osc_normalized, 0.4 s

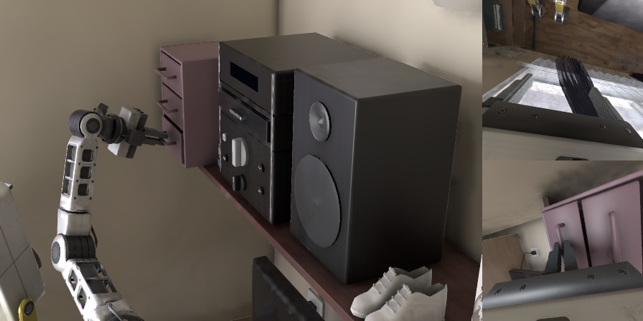R 472 -436 623, 24 -89 -38, 0 -39 92, 7. L 376 221 580, 0 0 -100, 0 100 0, 110. Camera -1048 -1 1208, 85 -36 -38, -39 -92 0

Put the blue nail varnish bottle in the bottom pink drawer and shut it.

[-0.001, 0.012, 0.000, 0.001, -0.002, -0.004, 0.37, 0.002, 0.002, 0.000, 0.000, 0.000, 0.000, -1.00]
